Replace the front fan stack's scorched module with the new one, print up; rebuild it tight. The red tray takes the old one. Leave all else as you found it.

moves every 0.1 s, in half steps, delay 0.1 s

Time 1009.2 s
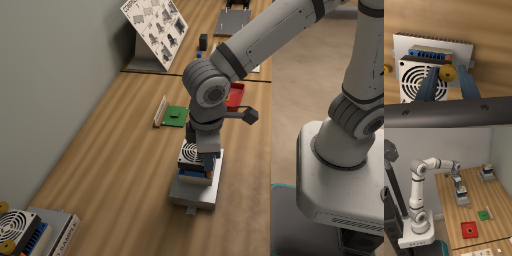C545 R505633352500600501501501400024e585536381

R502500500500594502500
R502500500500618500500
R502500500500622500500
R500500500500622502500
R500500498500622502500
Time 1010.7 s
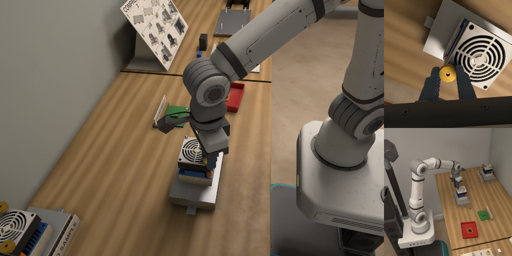C545 R506633352500600501476499597023e585536381

R498500500500592500500
R498500500500564500500
R498500500500546502500
R498500502500544502500
R500500500500488500500
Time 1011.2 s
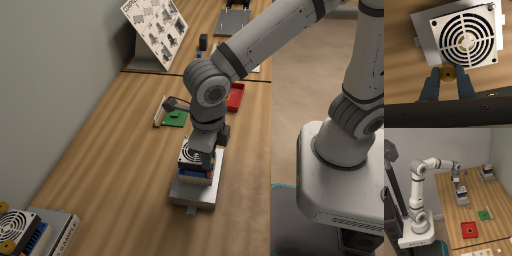C545 R505633352500600501542499591023e585536381

hold
hold
hold
R500500500500500500500
R500500500500500500511
hold
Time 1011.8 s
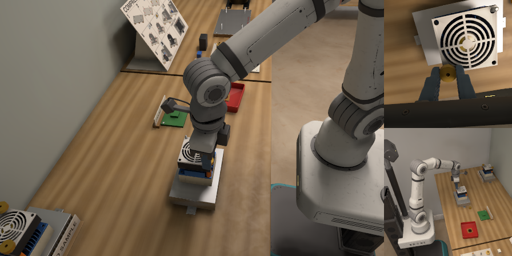C545 R505633352500600501531499595023e585536381

hold
hold
R500492500
R500472500
R499456506500500500508
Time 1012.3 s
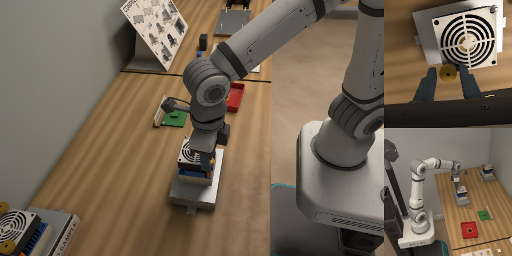C545 R505631352500600501531499595034e585536382

R495454522500498500500
R489466543
R481482570500496500500
R477494591500494500500
R474498605500492500500
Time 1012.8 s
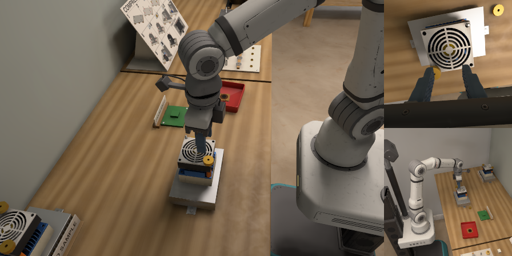C545 R502624365500600500528500596042e588535385

R474502607502492500500
R474506607502492500500
R474518603502492500500
R477540591502492500500
R481564572
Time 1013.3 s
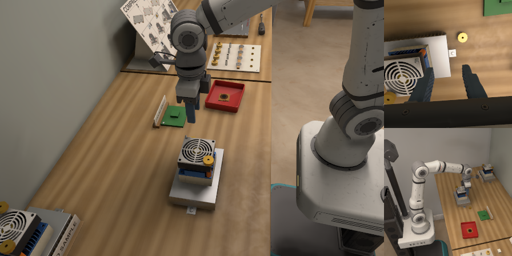C545 R496628391500600500521499598042e583536390

R488586549
R494600529
R498608512
R500598502
R500576500
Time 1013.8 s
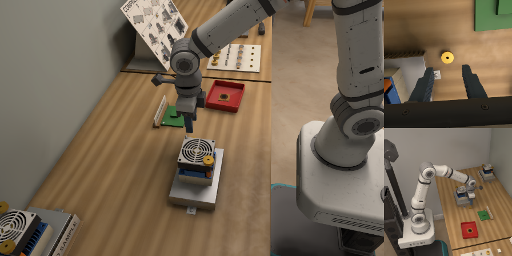C545 R494652398501600501521499598042e571540392

R502548500
R500524500
hold
hold
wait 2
R500514500
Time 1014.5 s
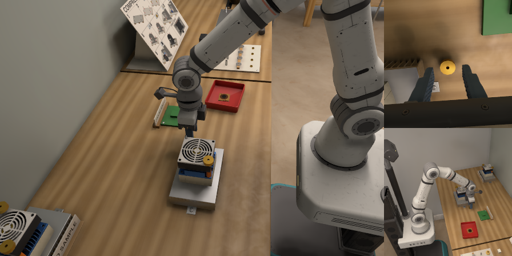C545 R494659398500600501521499598042e567542393

R502530498
R502534498
R502524500
R500512500
hold
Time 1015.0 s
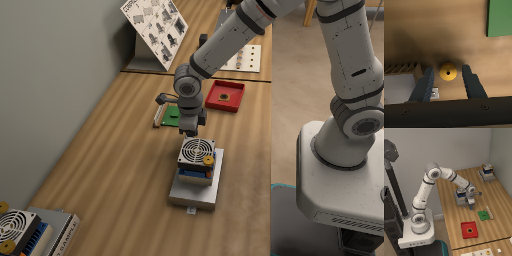C545 R494664397500600501521499598042e564543393

hold
R500498500500498500474
hold
hold
hold
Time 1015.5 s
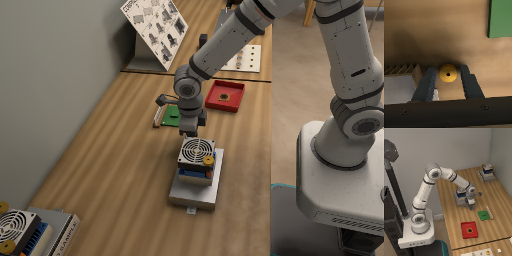C545 R494665397500600501520499598028e563543393

hold
hold
hold
R500500500500500500492
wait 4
R500476500
R500452500
R502428500500492500500
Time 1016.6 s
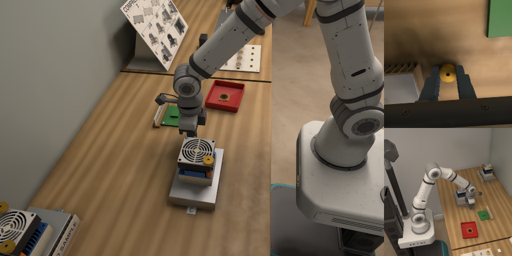C545 R494660397500600501520499598023e566542393

R502420500500476500500
R500424500500446500500
R500434500500418498500
R500446500500404498500
R498448498500400498500
